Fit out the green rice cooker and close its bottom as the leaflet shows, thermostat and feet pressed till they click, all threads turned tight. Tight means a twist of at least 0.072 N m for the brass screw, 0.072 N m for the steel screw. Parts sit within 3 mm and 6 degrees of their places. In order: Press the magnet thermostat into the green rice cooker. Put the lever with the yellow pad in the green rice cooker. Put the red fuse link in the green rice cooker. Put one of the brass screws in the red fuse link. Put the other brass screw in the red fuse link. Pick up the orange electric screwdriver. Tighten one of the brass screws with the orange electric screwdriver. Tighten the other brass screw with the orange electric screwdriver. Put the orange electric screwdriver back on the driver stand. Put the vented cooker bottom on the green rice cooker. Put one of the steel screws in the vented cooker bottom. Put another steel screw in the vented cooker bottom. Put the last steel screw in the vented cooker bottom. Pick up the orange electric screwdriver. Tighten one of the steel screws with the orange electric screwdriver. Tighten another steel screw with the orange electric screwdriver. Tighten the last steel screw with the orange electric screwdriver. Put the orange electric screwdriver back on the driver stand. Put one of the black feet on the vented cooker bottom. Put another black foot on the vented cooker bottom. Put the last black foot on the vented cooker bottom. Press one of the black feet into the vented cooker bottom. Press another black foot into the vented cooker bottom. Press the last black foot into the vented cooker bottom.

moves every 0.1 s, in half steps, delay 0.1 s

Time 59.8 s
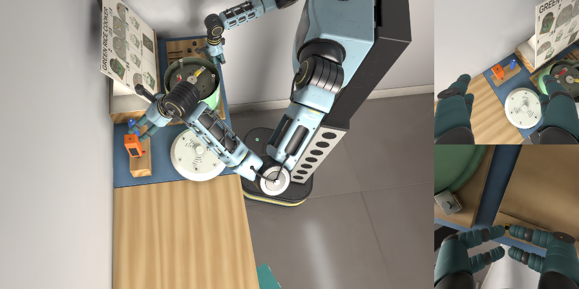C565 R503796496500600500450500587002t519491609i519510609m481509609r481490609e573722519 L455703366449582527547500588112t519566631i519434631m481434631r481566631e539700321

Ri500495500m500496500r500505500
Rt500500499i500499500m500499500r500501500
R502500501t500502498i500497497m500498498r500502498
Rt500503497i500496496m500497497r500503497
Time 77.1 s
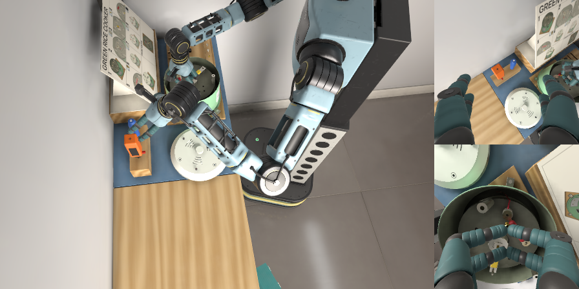C565 R473762441501600499410501543000t519494610i519509610m481506609r481494609e537704482 L455703366450582527547500588112t519566631i519434631m481434631r481566631e539700321

hold
hold
hold
hold
hold
R503498502
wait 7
Rt500502499i500494495
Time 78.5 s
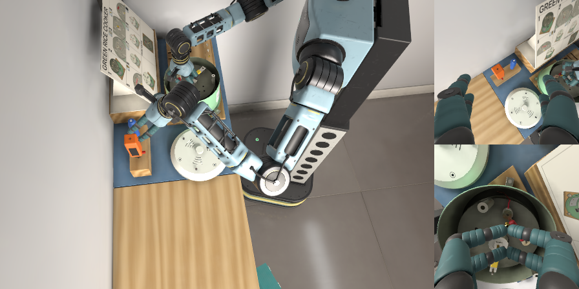C565 R473762441500600500410500543000t519494610i519509610m481506609r481494609e537704483 L455703366450582527547500588112t519566631i519434631m481434631r481566631e539700321

hold
hold
R499506494
R495512489
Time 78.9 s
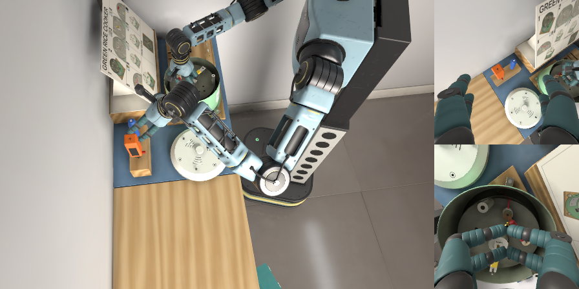C565 R473762441500600500410500543000t519493610i519508609m481506609r481494609e537704483 L455703366450582527547500588112t519566631i519434631m481434631r481566631e539700321

R494516488
R497514490
R500510497
hold
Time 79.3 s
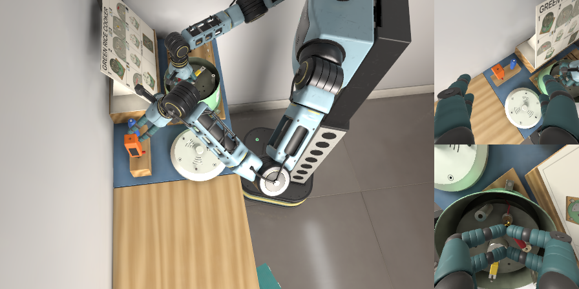C565 R472764439500600500410500543000t519493611i519508608m481506609r481494609e537703480 L455703366450582527547500588112t519566631i519434631m481434631r481566631e539700321

hold
Rt500503497i500496498
hold
hold
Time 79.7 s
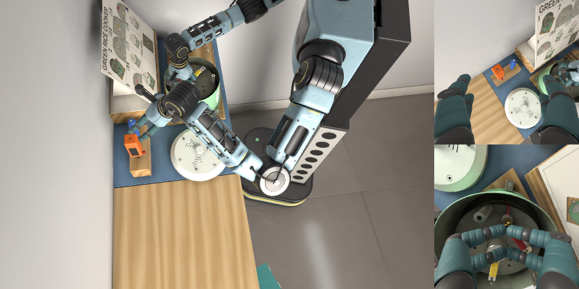C565 R471765439500600500410500543000t519493611i519508608m481506609r481494609e537703479 L455703366449582527547500588112t519566631i519434631m481434631r481566631e539700321

hold
R502500501
hold
R502502501
